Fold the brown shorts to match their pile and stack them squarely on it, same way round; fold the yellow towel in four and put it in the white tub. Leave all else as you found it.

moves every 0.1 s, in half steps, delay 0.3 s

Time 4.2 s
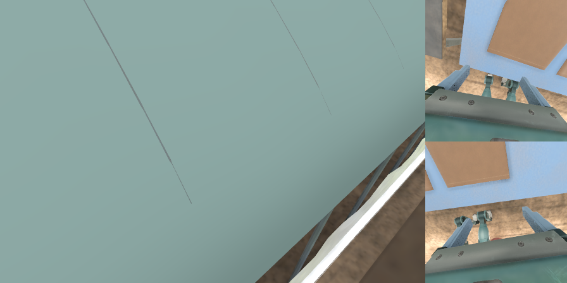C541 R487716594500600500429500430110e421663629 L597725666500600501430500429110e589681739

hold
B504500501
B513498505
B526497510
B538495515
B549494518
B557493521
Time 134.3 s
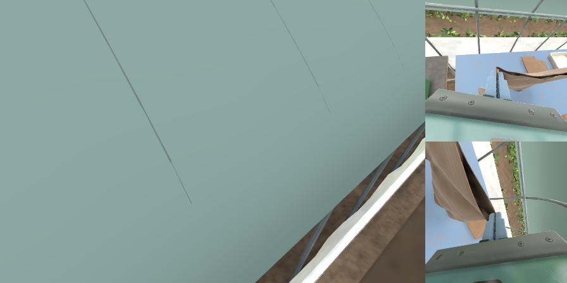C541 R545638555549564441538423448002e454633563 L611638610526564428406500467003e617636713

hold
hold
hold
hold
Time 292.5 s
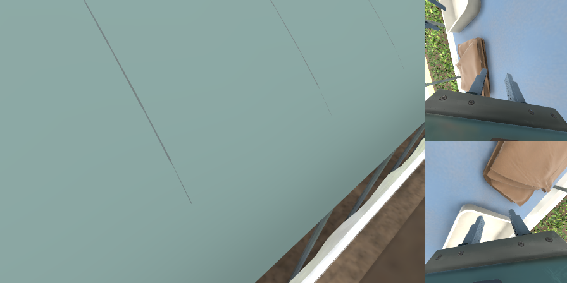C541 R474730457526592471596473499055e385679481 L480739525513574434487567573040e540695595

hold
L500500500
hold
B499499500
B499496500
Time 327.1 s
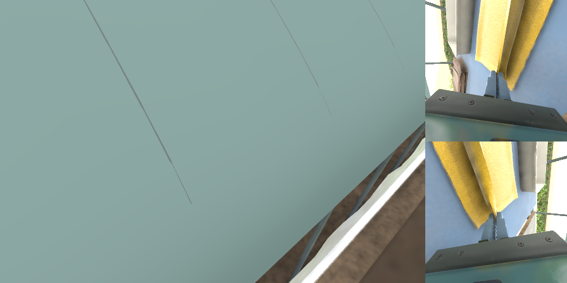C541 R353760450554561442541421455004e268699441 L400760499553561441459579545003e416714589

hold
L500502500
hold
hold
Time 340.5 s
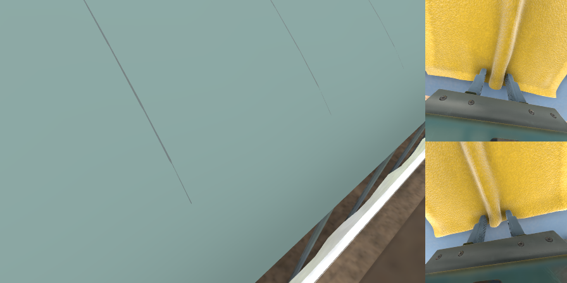C541 R405767446497600502575500567042e336692431 L375767480503600498425500433042e439710518

hold
R500506500500500500497 L502506502502500500497
hold
R500506500500500502497 L500506500500500500497
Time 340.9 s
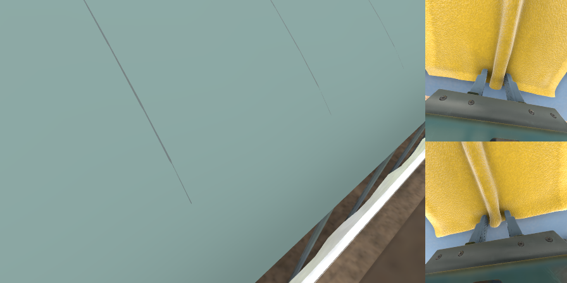C541 R405767446498600502575500567037e335692431 L375767480502600497425499433037e439710518

hold
R498506498502500500497 L500506500500500500497
hold
R500506500500500500497 L500506500500500500497
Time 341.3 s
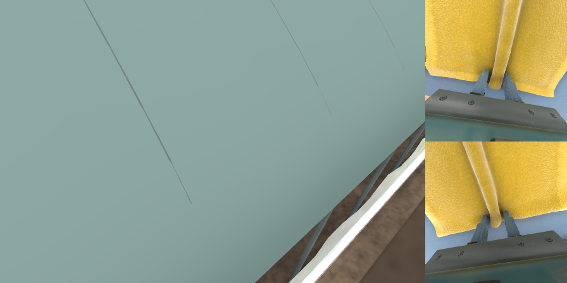C541 R405767446498600502575501567032e336692431 L375767480502600497425500433032e439710518

R500506500
R500506500500500502497 L502506500502500500497
R498506498500500502490 L500506500502500500490
R498504498500500500490 L500504500500500500490
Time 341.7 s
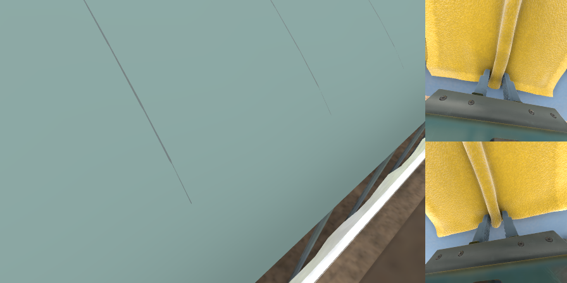C541 R405767446498600502575500567027e335693431 L375767480502600497425500433028e439710518

R498504498500500500491 L500504502500500500490
R500504500500500502492 L502504502500500500491
R500504500500500502494 L502504502500500500492
R500506498500500500494 L500504500502500500492
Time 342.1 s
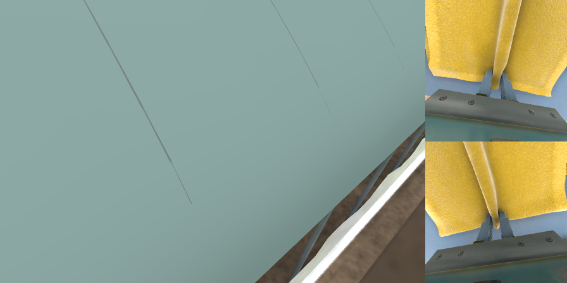C541 R405767446498600502575500567013e335692431 L375767480502600497425500433016e439710518

R498506498500500500495 L500504500502500500493
R498504498500500500495 L500504500500500500493
R498504498500500502495 L502504502500500500493
hold
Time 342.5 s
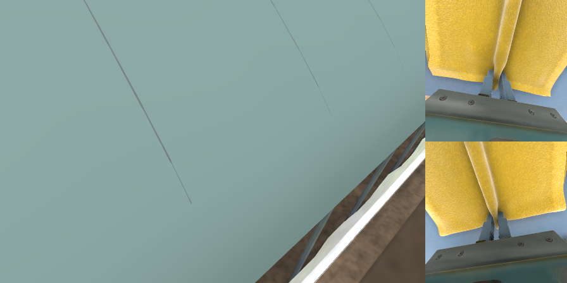C541 R405767446498600503574500567010e335693431 L375767480502600497425500433014e439710518

R500506500
L500504500
hold
hold
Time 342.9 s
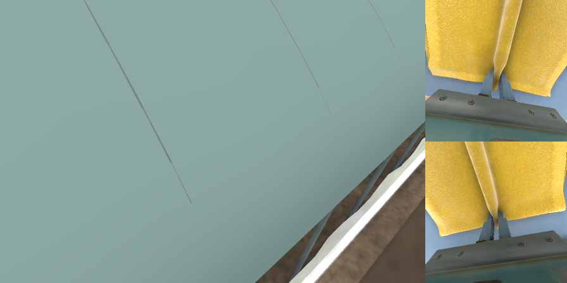C541 R405767446498600503574500567010e335693431 L375767480502600497425500433014e439710518

R500504500 L500502500
R500502500 L500500500
hold
R498500500 L500500500
L500498502
R500500498
R500498498 L500498500
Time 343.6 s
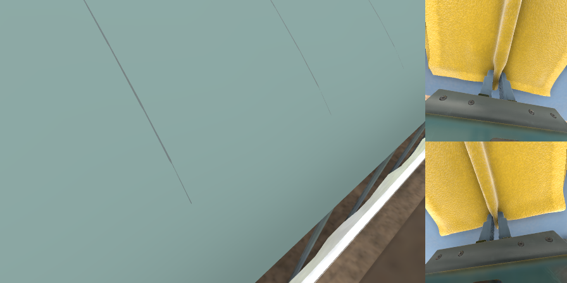C541 R405766446497600503574500567010e335692431 L375767480502600497425500433014e439710518

hold
R500496500 L500496500
R500494500 L500494500
R500490500 L500490500
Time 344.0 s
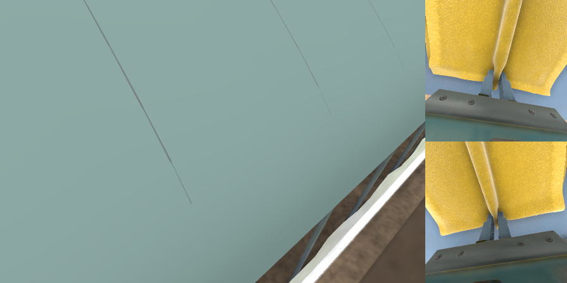C541 R405766446497600503574500567010e335692431 L375766480502600497425500433014e439710518

R500488500 L500486500
R500484500 L500482500
R500480500 L500480500e502484498
R500474500 L500476500e502482498
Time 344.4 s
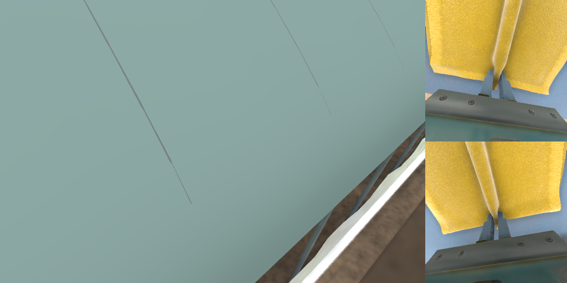C541 R405764446497600503574500567010e335691431 L375764480502600497425500433014e439709518

R500472500 L498472500e504480498
R500470500 L498470500
R500468500 L500468500
R500470500 L500470500
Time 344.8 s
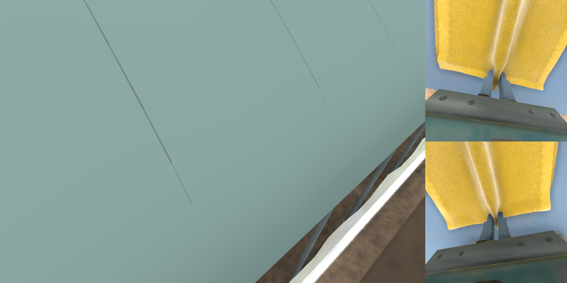C541 R405759446497600503575500567009e335688430 L375760480502600497425500433014e439705517

R500472500 L500472502
R500476500 L500476502
R500480500 L500480500
hold
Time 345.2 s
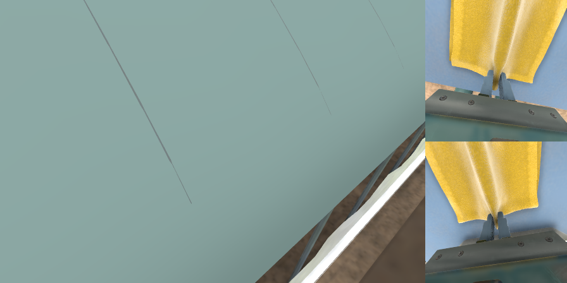C541 R405753446497600503574500567009e334685430 L375753480503600497425500433014e439702517

hold
L500500500
hold
R500498500 L500498500
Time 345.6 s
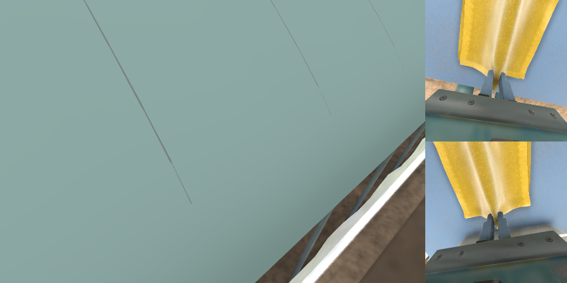C541 R405750446497600503574500567009e334684430 L375750480503600497425500433014e439700516

R500490500 L500490500
R500480500 L500480500
R500468500e498478502 L500468500
R500458500 L500458500
R500454500 L498454500
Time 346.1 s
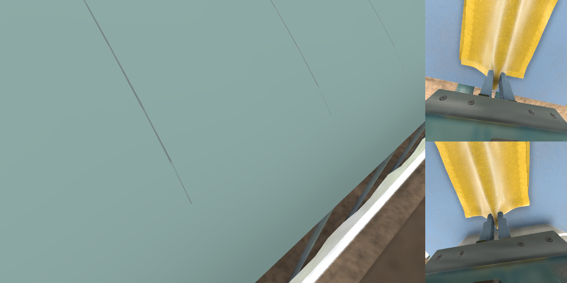C541 R405748446497600503574500567009e333683430 L375748480503600497425500433014e439699516

R500454500 L498454500
R500454500e500488502 L500454500e500458500
R500454500e498476504 L500454500500500502500e501444506
R500454500e497470506 L500454502e500452504
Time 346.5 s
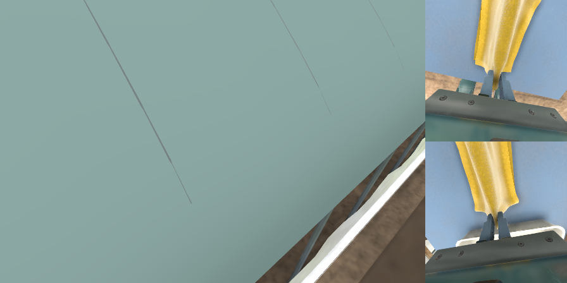C541 R405738446497600503574500567009e333678431 L375738480503600497425500433014e439694515

R500454500500502500500e499474506 L500454502500502500500
R500460498502508498500e496482502 L502458500502508498500
R502466496502516498500e494484501 L506464499502516498500e497466506
R499468490502520498500e492484499 L512468501502520498500e502456514
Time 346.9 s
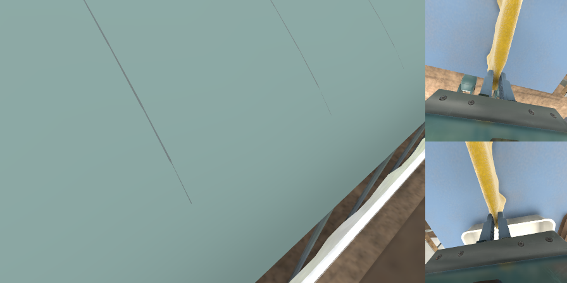C541 R405728446497600503575500566009e333673432 L375728480502600497425500434014e439684516

R498468486502522498500 L518468500502522496500e504466514
R496470480504522498500 L524470497502522496500e506480513
R495472474504522498500 L530472496502522496500e509474521
R497474472502524498500 L534474496500522496494e509466527
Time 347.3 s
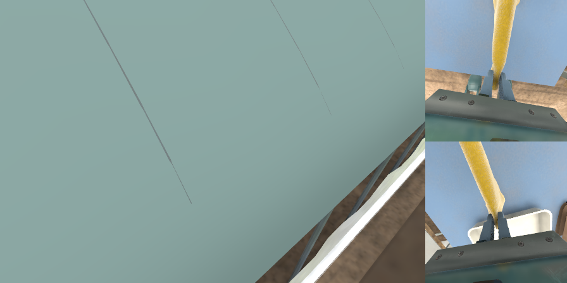C541 R405721444500600504583498556009e331670432 L378721480504600498417502444014e439677518

R497476472502524498500 L534476496500520496494e509474525
R496480470502524498500 L537480492502520496495e509478523
R496484470503522496500 L537484490502522496495e507476523
R497488476501522494500 L533488490501522494500e504480518
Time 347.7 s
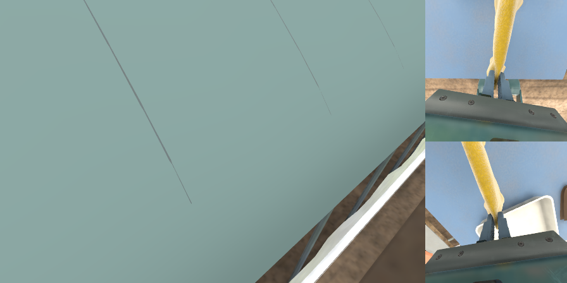C541 R404715439502600506591495541009e328668431 L384715479506600497409505458009e441672523

R500492480501522494500 L527492493499522492500e503492510
R500494482501522492500 L525494491499520490500
R500496484501522492500 L527494489499520490500
R500494482499522492500 L529494487499520490500e501488510
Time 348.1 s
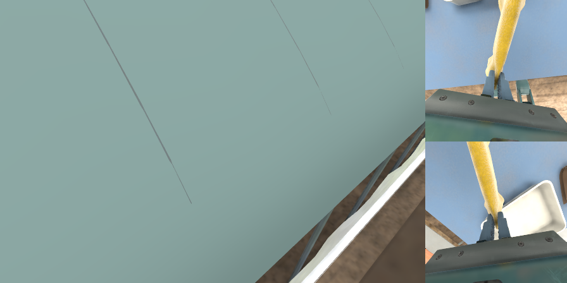C541 R404713433507600507596491526009e325667429 L391713477510599497404509473009e442668527

R500494482499520490500 L532494484499520490500e500478516
R500496480499520490500 L534496484499520490500e502484514
R500496480501522492500 L534496482499520490500e503496508
R500496480501522492500 L538496479499520492500e505500507
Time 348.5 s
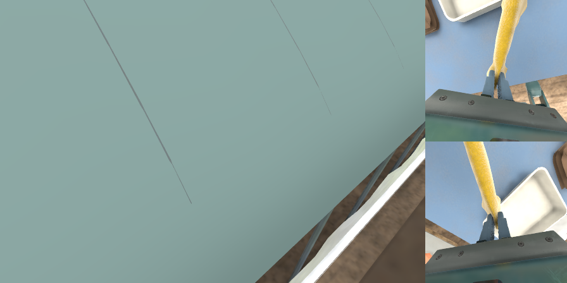C541 R404712429515599505598485511009e321667427 L398712474516599494402515488009e443666529

R500496480499522490500 L540496479499520492500
R500496480499522490500 L538496479499520490500
R501496478501520492500 L538496477499520490500
R502496480501520492500 L539496475499520490500
